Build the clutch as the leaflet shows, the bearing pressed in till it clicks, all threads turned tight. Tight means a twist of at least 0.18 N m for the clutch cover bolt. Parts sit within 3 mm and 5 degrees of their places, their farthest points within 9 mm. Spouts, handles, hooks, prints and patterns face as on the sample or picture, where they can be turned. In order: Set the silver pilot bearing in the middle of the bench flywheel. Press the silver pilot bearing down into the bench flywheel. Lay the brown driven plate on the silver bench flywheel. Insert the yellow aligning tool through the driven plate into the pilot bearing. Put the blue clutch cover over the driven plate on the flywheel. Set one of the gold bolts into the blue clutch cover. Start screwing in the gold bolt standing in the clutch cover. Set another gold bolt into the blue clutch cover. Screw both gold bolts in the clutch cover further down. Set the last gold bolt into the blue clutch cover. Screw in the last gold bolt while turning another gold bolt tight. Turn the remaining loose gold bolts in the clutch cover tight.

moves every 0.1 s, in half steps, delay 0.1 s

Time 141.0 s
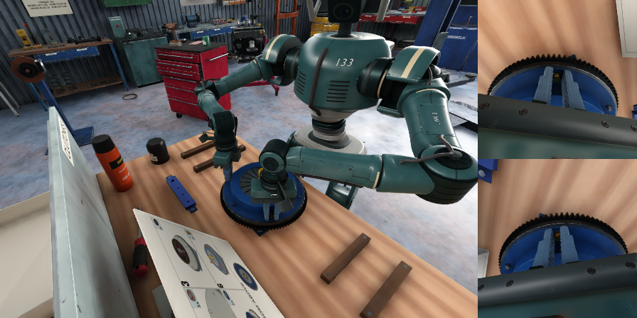C538 R484631393500600500537500593011e464581465 L516632352500600500400500496016e586571324

R505500505500600500500 L506500501500396500500
R503500504500562500500 L502500502500436500500
L500500502500478500500
hold
hold
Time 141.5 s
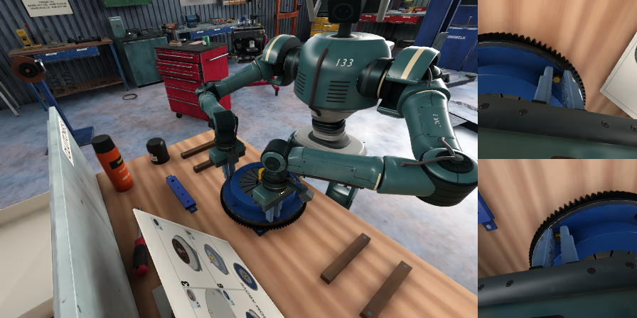C538 R484631394500600500582500557011e464583466 L517633353500600500420500440016e587573324

R500500500500474500510 L498500500500530500484
R498500498500444500504 L498500498500562500500
R497500496500418500500 L496500499500586500500
R497498494500400500500 L496500499500600500500
R499498494500390500500 L494500501500606498500
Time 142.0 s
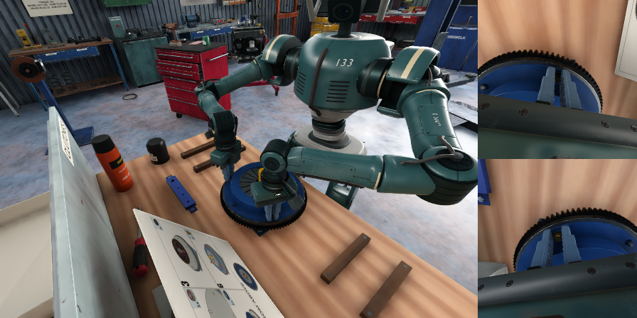C538 R484631393500600500546500589015e464582466 L516633352499600500401499486010e587572324

R499500494500396500500 L494500501500598498500
R500500498500436500500 L496500501500560500500
R500500500500478500500 L498500500500522500500
R500500500 L500500500
hold
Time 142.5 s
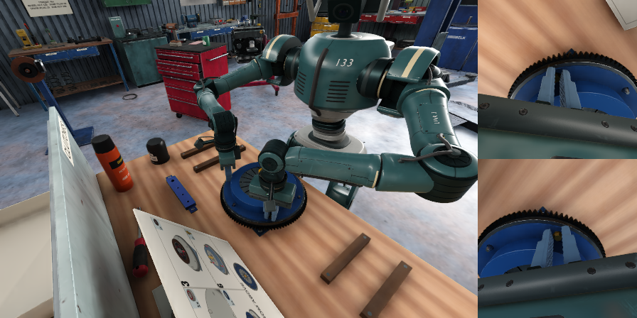C538 R484631393499600501488499599015e463579465 L515633352500600500410500543010e586571324

R500500500500506500485 L500500500500494500510
R500500502500530500500 L502500500500472500506
R501500504500560500500 L504500499500446500500
R501500506500584500500 L504500499500420502500
R503500506500600500500 L506500499500400502500e504506499
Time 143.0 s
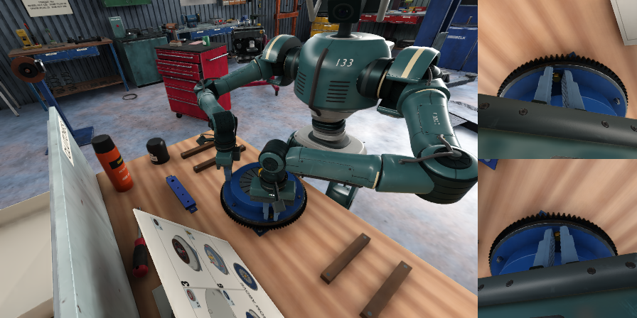C538 R484631393500600500519500598011e463580465 L516633352500600500401500515016e586571324

R503500506500606500500 L506502501500390500500
R503500506500598500500 L507500503500396500500
R503500504502560500500 L505500503500436500500
R500500502502522500500 L500500500500478500500
L500500500500496500500
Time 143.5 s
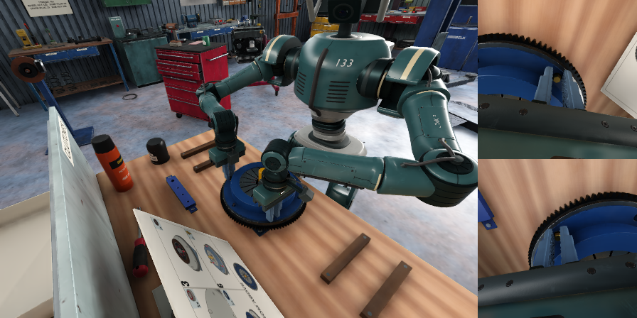C538 R484631394499600500582500558010e464584466 L517633353500600500420500440016e587573324

hold
hold
R498500500500472500510 L498500500500530500484
R498500498500444500505 L496500499500564500500
R497500496500418500500 L494500499500588500500
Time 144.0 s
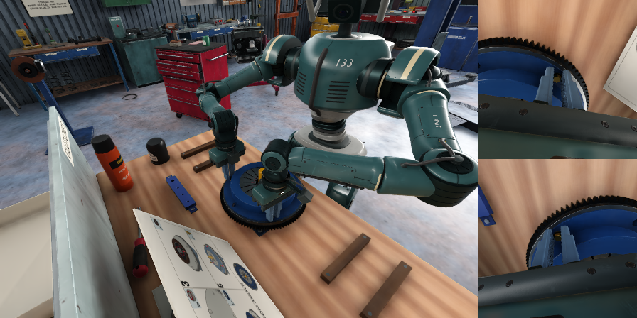C538 R484631394499600500573500568017e464584466 L517633352499600500412499453011e587573324

R497500494500398500500e493478495 L494500501500600500500
R497500494500390500500 L494500501500606498500e494482499
R497500494500398500500 L494500501500600498500
R499500496500436500500 L496500503500562500500
R502500500500476500500
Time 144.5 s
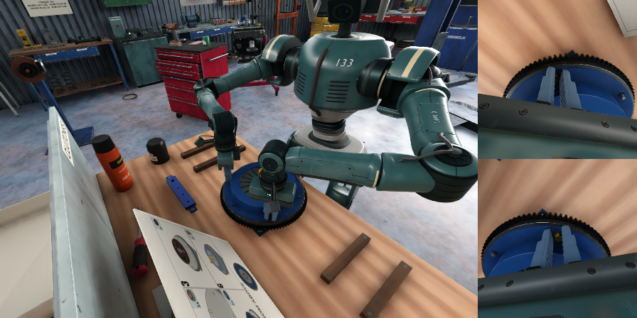C538 R483631393499600500498500600015e463579465 L516633352500600500406500534010e586570324

L500500500
L500500500500500500500
hold
R500500500500506500485 L500500500500496500510
R500500502500530500500 L502500500500474500506
R501500504500560500500 L504500499500446500500
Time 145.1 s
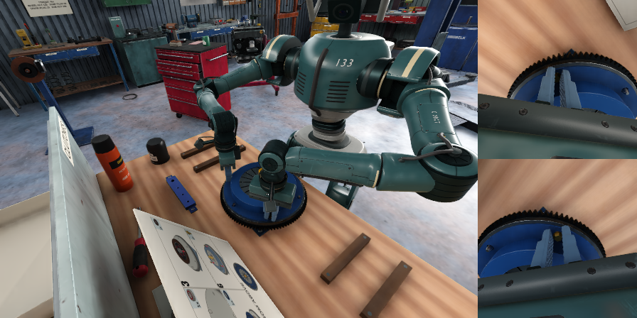C538 R484631393499600500489500599013e463579465 L515633352500600500409499541014e586570324

R501500506500586498500 L504500499500418500500
R503500506502600498500 L506500501500400500500
R503500506502606500500 L506500501500392502500
R503500504502600500500 L504500501500396502500
R502500502502560500500 L502500502500434500500
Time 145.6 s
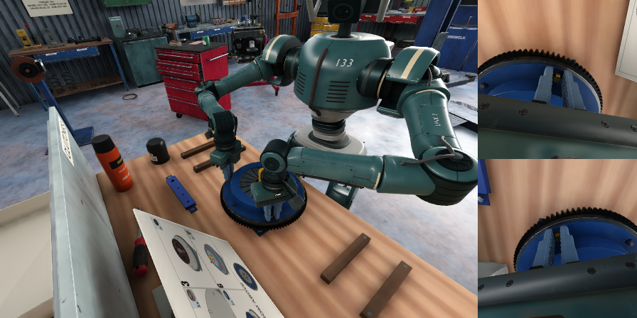C538 R484631394500600500563500577011e464582466 L517633352499600500406499465016e587572324

R500500502500520500500
R500500500500504500500
hold
hold
R500500500500472500510 L500500500500530500484
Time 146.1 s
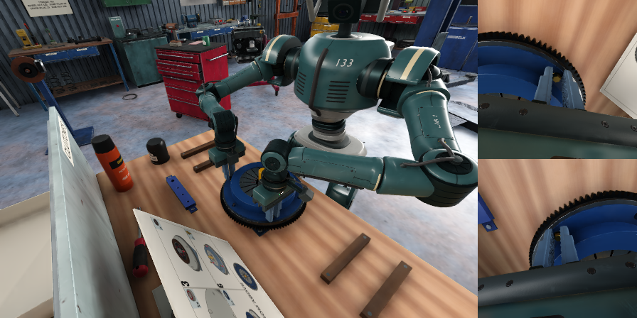C538 R484631394500600500582500557011e464584466 L517633353500600500420500440016e587573324

R498500498500442500504 L498500498500562500500
R497500496500418500500 L496500499500586500500
R497500494498400500500 L494500499500600498500e494484499
R497500494498390500500 L494500501500606498500
R497500496500396500500 L494500501500598500500
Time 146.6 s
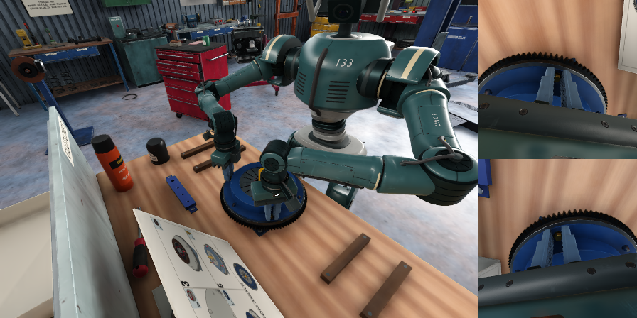C538 R484632393500600500537500593015e464581465 L516633352500600500400500496011e586571324

R500500498500436500500 L496500501500562500500
R500500498500478500500
R500500500500496500500
L500498500500500500500
hold
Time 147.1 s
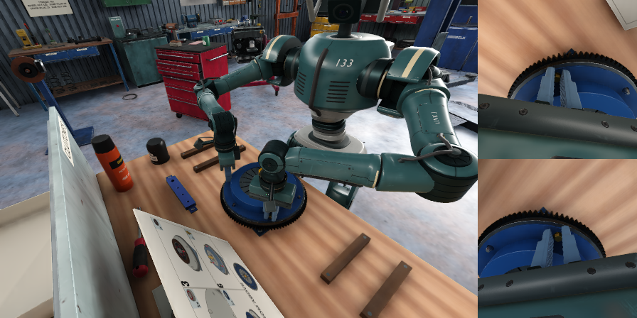C538 R484632393500600500487499599015e463579465 L515633352500600500409500542011e586570324

R500500500500506500485 L500498500500496500510
R500498502500530500500 L502498500500476500504
R501500504500560500500 L502498500500456500500
R501500506500586500500e501504504 L502498500500446500500
R503500506500600500500 L502498500500448500500
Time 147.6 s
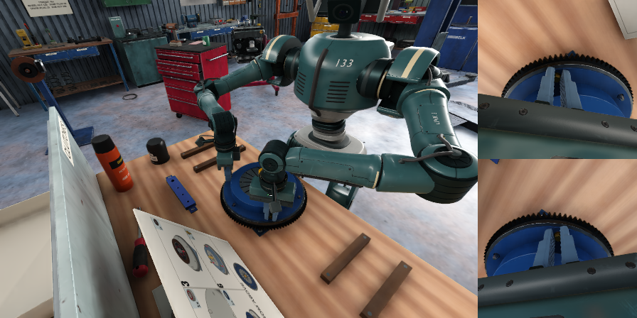C538 R484632393500600500511500599011e463581465 L516633352500600500404500526011e586571324

R503500506502606500500 L502500500500468500500
R505500503502598500500
R502500502500560500500
R500500500500522500500
R500500500
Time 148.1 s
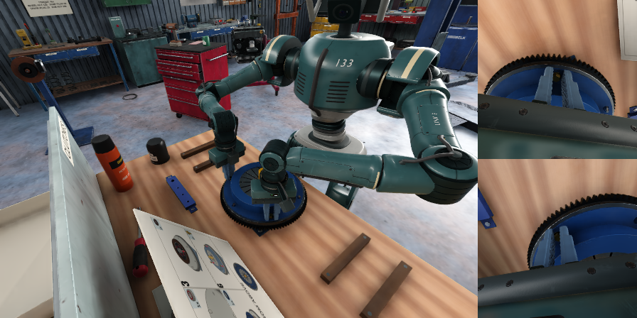C538 R484632394500600500581500559010e464583466 L516633352500600500400500502015e586571324

hold
R500500500500496500510 L500500500500502500485
R500500500500474500506 L500500500500512500500
R498500498500446500500 L500500500498524500500
R495498497500418500500 L498500500498532500500
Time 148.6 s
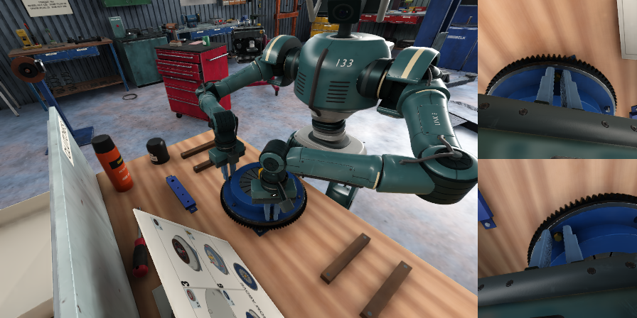C538 R484632394500600500577500564017e464583466 L516633352500600500400500506010e586571324

R497498496500398500500 L498500500500538500500
R497500494500390500500 L498500500500542500500
R499500494498398500500 L498500500500538500500
R499500496498436500500 L498500500500522500500
R500500500500476500500 L500500500500508500500
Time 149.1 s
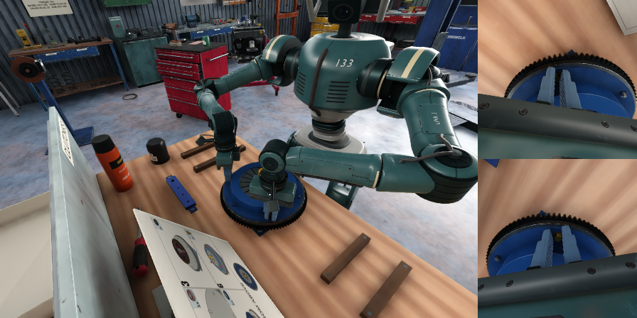C538 R484631393499600500498500600016e463579465 L516633352499600500408499539010e586571324

hold
R500500500
R500500500500506500484 L500500500500494500510
R500500502500532500500 L502500500500472500506
R501500504500560500500 L502500500500446500500
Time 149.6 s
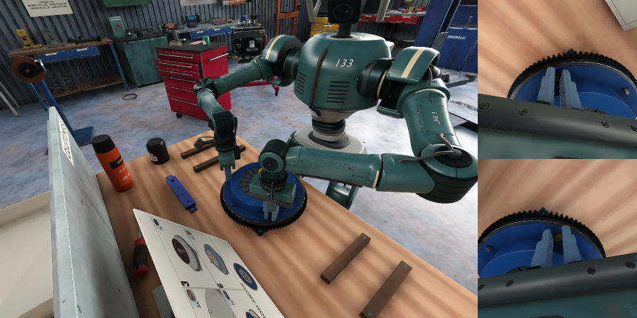C538 R484631393499600500489500599014e463579465 L516633352499600500409499541014e586571324

R501500506500584500500 L504500499500420500500e502500500
R503500506502600500500 L506500499500400500500
R505500505502606498500 L506500501500390502500
R505500503500600498500 L506500501500396502500
R502500502500562500500 L504500501500436500500
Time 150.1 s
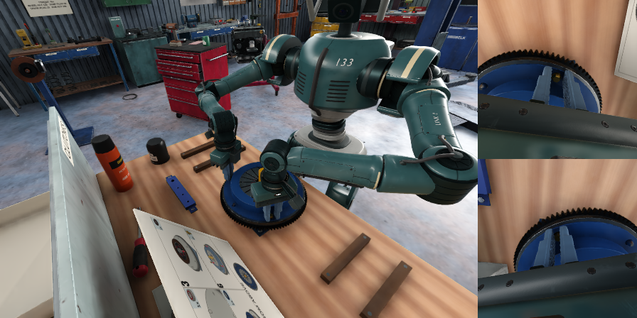C538 R484631394500600500563500577010e464582466 L517633352499600500406499465015e587572324

L500500502500478500500
R500500500
hold
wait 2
R500500498500474500510 L498500498500530500484
R498500498500444500506 L498500498500562500500
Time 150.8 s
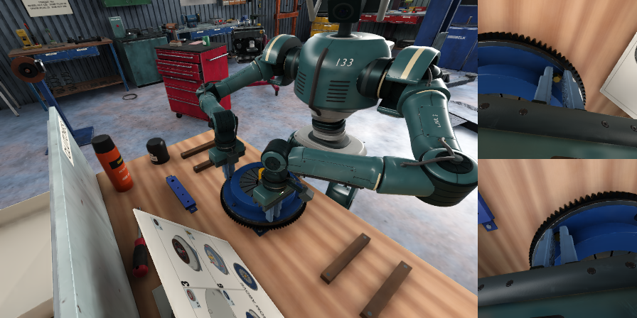C538 R484631394500600500582500557010e464584466 L517633353500600499420499440016e587573324

R497500496500418500500 L496500499500586498500
R497500496500404500500 L496500499500596498500
R499500496500422500500 L496500499500576500500
R500500498500448500500e495486497 L498500500500550500500
R499500496500460500500 L498500500500538500500
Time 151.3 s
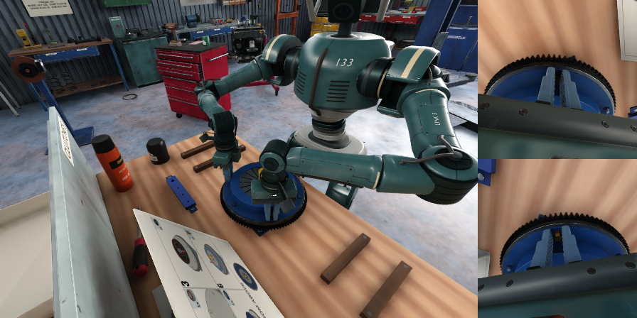C538 R484632393500600501526499596016e464581465 L516633352499600500400499507010e587571324

R498500498500464500500 L498500500500536500500
R500498498500464500500 L498500500500534500500e498488498
R500500498500466500500 L498500500500532498500
R500500498500480500500 L500500500500520498500
R500500500 L500500500500506500500
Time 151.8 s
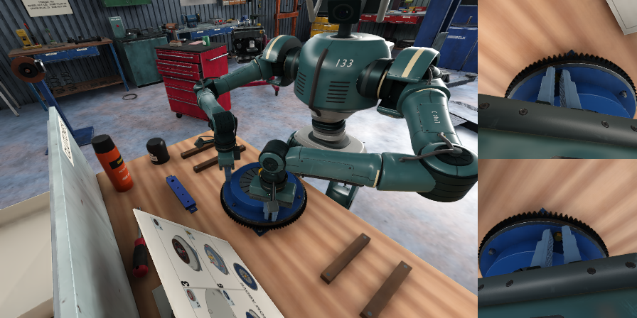C538 R484631393499600501491499600016e463579464 L516633352500600500408500540010e586570324

hold
R500500500500500500500
hold
R500500500500504500484 L500500500500496500510
R500500502500530500500 L502500500500474500506
R501502504500560500500 L504500499500446500500
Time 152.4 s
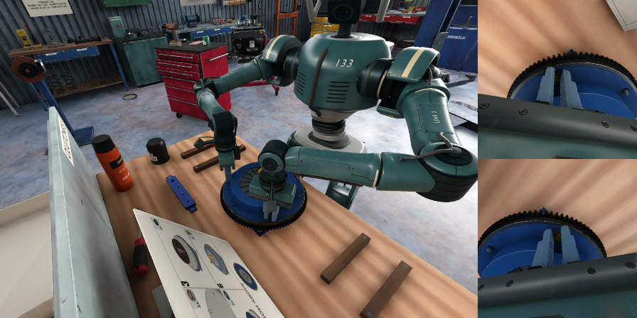C538 R484631393499600501492499600011e463579464 L516633352500600500408500539016e586570324

R501502504500584500500 L504500499500418502500
R503502504500600500500 L504500499500398502500
R505502503500606500500 L506500501500390502500
R505502503500600500500 L506500501500396500500
R502502502500562500500 L504500501500436500500
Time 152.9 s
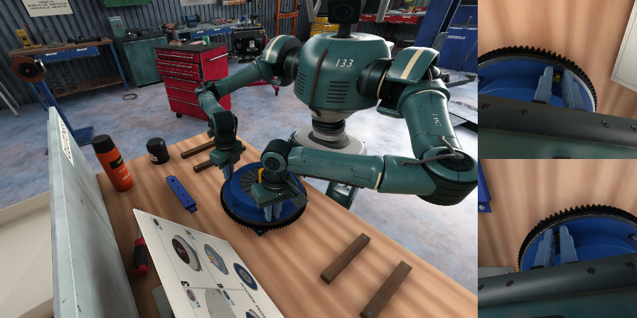C538 R484631394500600501570500571010e464582466 L517633352499600500410499456016e587572324

L500500502500478500500
hold
R500502498500500500500
hold
R500502498500496500510 L498500498500506500484
R500502498500474500506 L498500498500530500500
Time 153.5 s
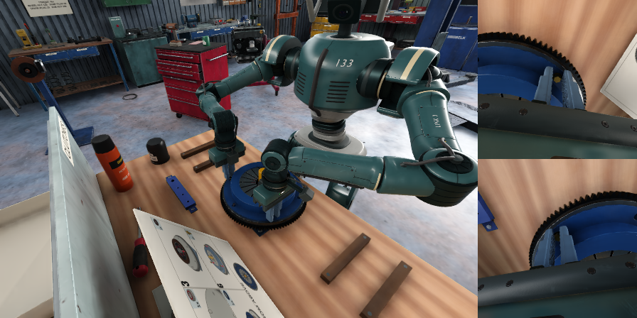C538 R484631394500600500582500557010e464584466 L517633353500600500420500440016e587573324

R497500496500446500500 L498500498500560500500
R497498496500418500500 L496500499500584500500
R497500496500398500500 L496500499500600498500
R497500494498390500500e494478499 L494500499500606498500
R497500494498396500500 L494500501500598498500
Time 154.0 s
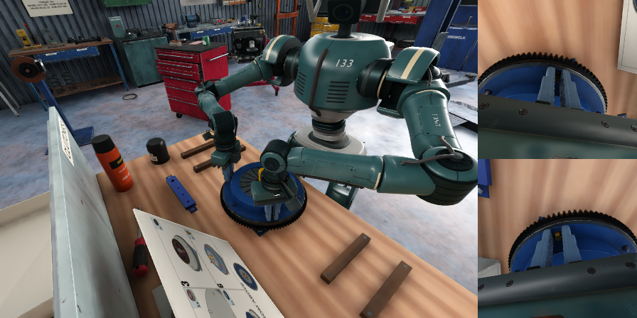C538 R484632393500600501537499593016e464581465 L516633352499600500400499496010e587572324

R500500498500436500500 L498500500500562500500
R502500498500478500500
R500500500 L500500500
R500500500
R500500500500506500484 L500500500500496500510
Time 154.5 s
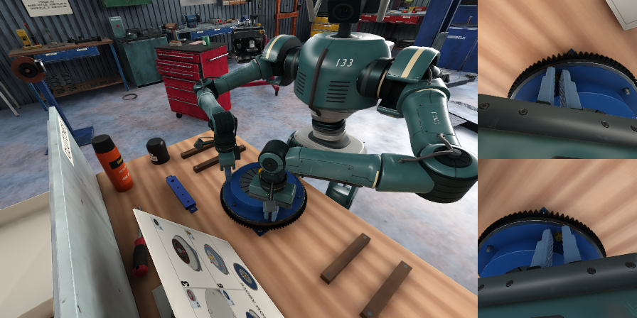C538 R484632392499600500487500599016e463579465 L515633352500600500409500542010e586571324

R500500502500530500500 L502500500500474500506
R501500504500560498500 L502500500500446500500
R503500504502584498500 L504500499500418502500e502502500
R503500504502600500500 L506500499500398502500
R505500503500606500500 L506500499500390500500
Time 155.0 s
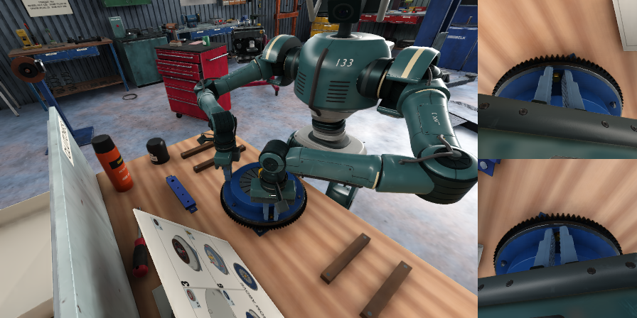C538 R484632393500600501528499596010e463580465 L516633352499600500400499506016e586571324

R505500503500598500500 L504500501500398500500
R502500502502562500500 L502500502500436500500
hold
L502500500500496500500
R500500498500500500500 L500502500
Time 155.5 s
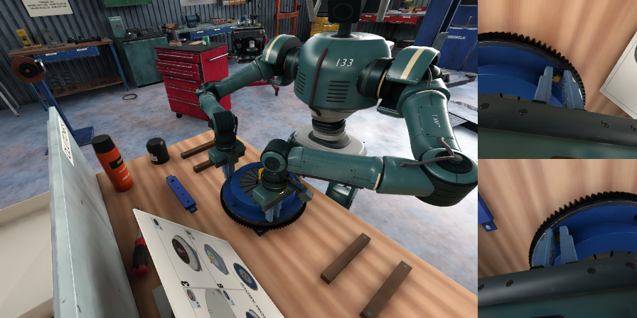C538 R484632394500600501582499557010e464583466 L517633353500600500420500440016e587573324

hold
R500500498500496500510 L500500500500506500484
R500500498500474500506 L500500498500532500500
R497500496498446500500 L498500498500560500500
R497500494498418500500 L496500499500584500500
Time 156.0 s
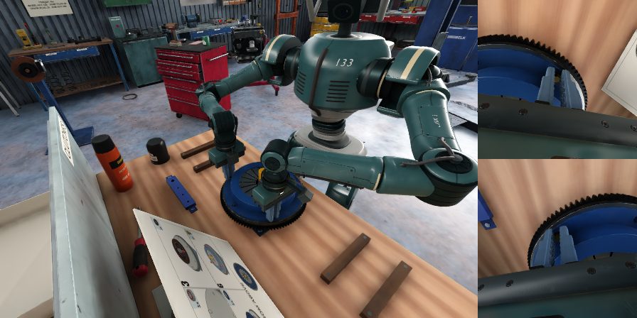C538 R484632394500600501577499564010e464583466 L517633353500600500415499448010e587573324

R497500494500404500500 L496500499500596498500
R499500494500422500500 L496500499500576498500
R500500500500508500500 L500500500500492500500
hold
hold
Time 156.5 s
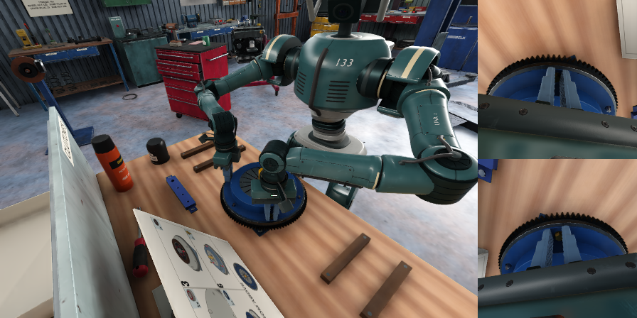C538 R484632393500600501536499593016e464581465 L516633352500600500400500497010e586572324

hold
hold
R500500502500516500484 L500500500500514500500
R500500502500532500500 L498500500500530500500
R500500502500542500500 L498500500500534500500
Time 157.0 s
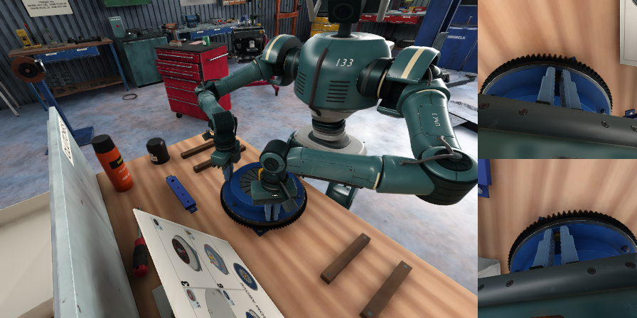C538 R484632393500600501549499587011e464582465 L516633352500600500400500499010e587572324

R502500502500548500500 L498500500500530500500
R502500502500552500500 L498500500500522500500
R502500502500548500500 L500500500500514500500
R502500500500528500500 L500500500500508500500
R500500500500510500500
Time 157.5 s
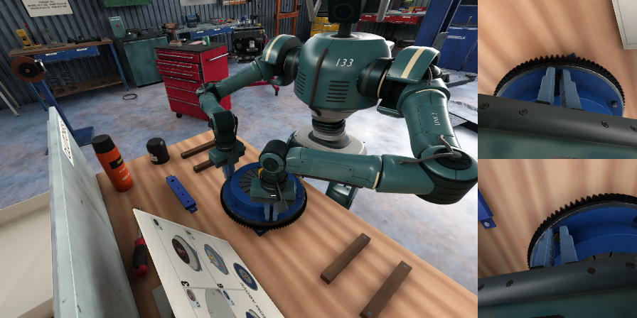C538 R484632394500600500581499559010e464584466 L516633352500600500402500518010e586572324

hold
hold
R498500498500472500510 L500500500500502500512
R498500498500442500506 L500496498
R497500496500418500500 L501470494
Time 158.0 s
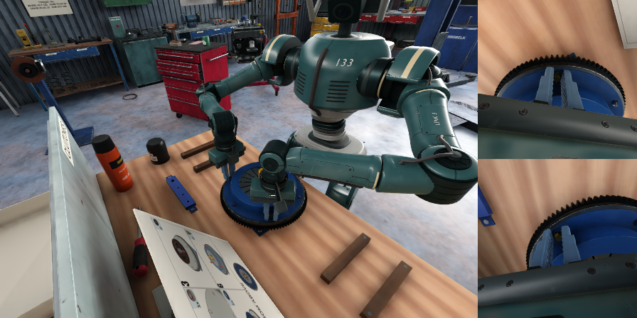C538 R484632394500600501573499568019e464584466 L516633352500600500402500519018e586572324

R497500494498400500500 L503444490500504500500
R499500494498390500500 L505438495500516500500
R497500496500396502500 L507444505500532500500
R499500496500436500500 L510464517500550500500
R500500498500478500500 L514484526500562500500
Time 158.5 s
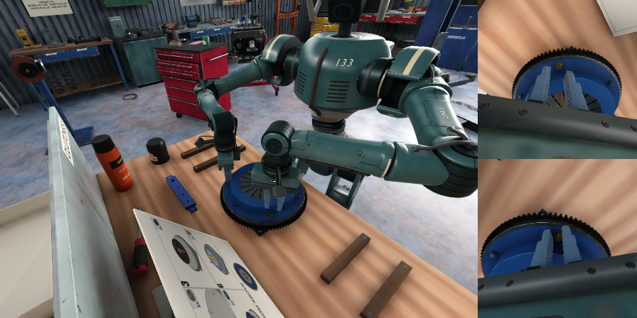C538 R483632393499600501492499600016e463580465 L517619352499600500407499536022e587566323

R500500500 L515494536500568500500
L516498542500568498500
L516502542500568498500
L516502540500568500500
L516502538500570500500e496494501
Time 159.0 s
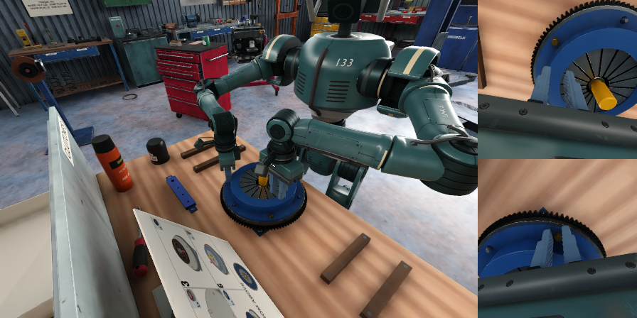C538 R484632392499600501488499599016e463580464 L522618362500600500447500585022e587565323

L516502538500570498500e492490501
Re498494500 L516500538500568498500
L516500538500568500500
L516502538500568500500
L516502540500568498500
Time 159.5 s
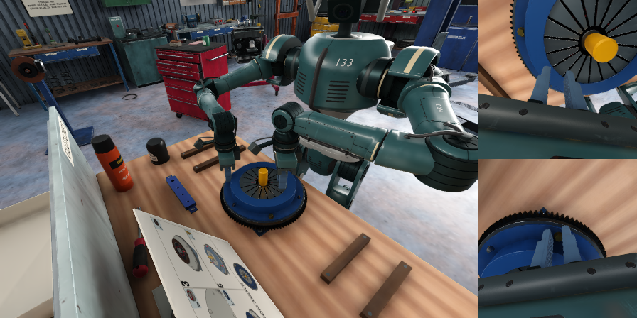C538 R484632392499600500488499599016e463579464 L526618372500600500511500599022e585563323

L516500540500568498500
L516500538500568500500
L516502538500568500500
L516502538500568500500
L516502538500568498500
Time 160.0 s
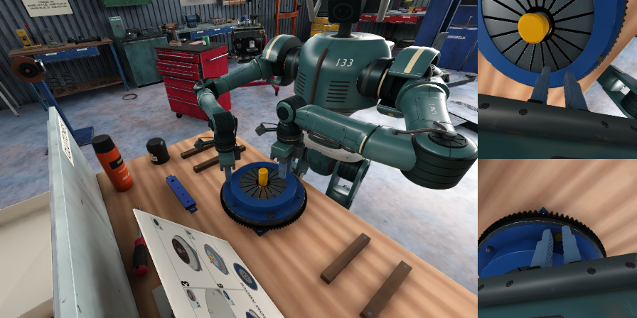C538 R484632392499600501488499599016e463579464 L531619383500600500569500572022e581563325

L514500538500570498500
L514500538500570500500
L516500538500568500500
L518502542500568498500
L518504544500568498500
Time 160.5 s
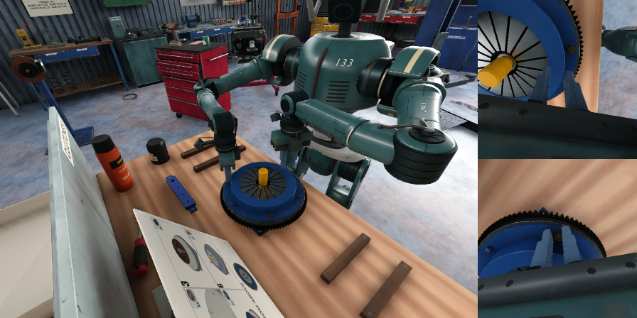C538 R484632392499600501488499599016e463579464 L535619394500600500599500515022e575563328

L516506540500568500500
L510510531500564500500
L505522520500550500500
L499528510500532500500
L498520502500514500500
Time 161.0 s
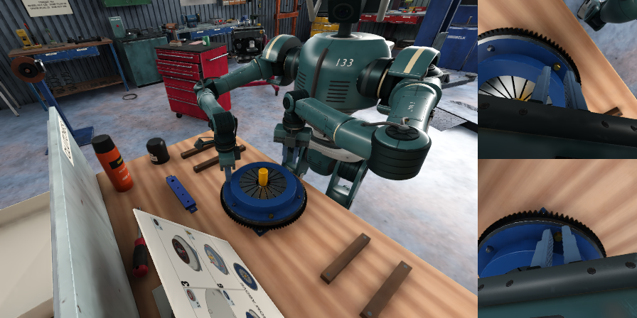C538 R484632392499600501488499599016e463579464 L538623402500600500592500460022e568564332

hold
hold
hold
R500500502500530500484 L500512498500494498493
R501500504500562500500 L501524496502490498500
R501500504500586500500 L502526498
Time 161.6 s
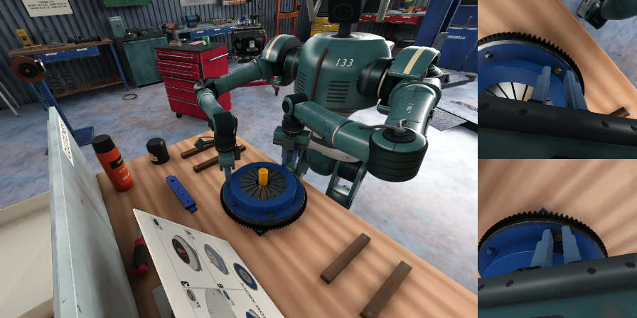C538 R484632393499600501497499600012e463579465 L538625402500600500591500458019e568566333

R501500506500600500500 L502524498500498500500
R503500506500606500500 L500520500
R503500504500598500500 L500516500
R502500502500560498500
R500500500500522500500 L500502500
